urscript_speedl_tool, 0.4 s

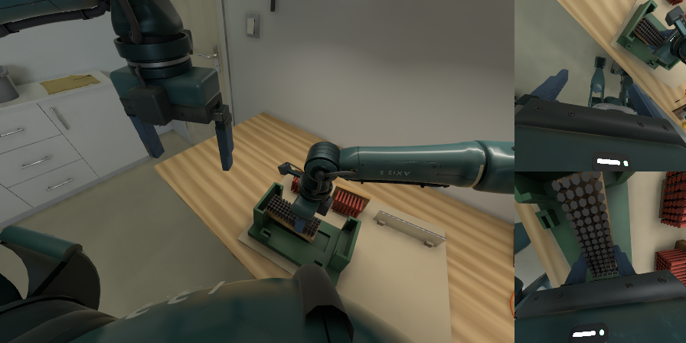R 122 447 271, -1 100 1, 55 0 83, 45. L -104 187 229, 0 100 0, 97 0 -25, 110. Base. Camera 1323, 0 70 72, 100 0 0

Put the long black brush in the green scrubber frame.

speedl(in_tool([-0.015, 0.000, -0.017, -0.01, -0.04, -0.01]), a=5) # right
rq_move(171) # right
speedl(in_tool([0.000, 0.000, 0.000, 0.00, 0.00, 0.00]), a=5) # left
rq_move(0) # left
set_base([0.000, 0.000, 0.000])
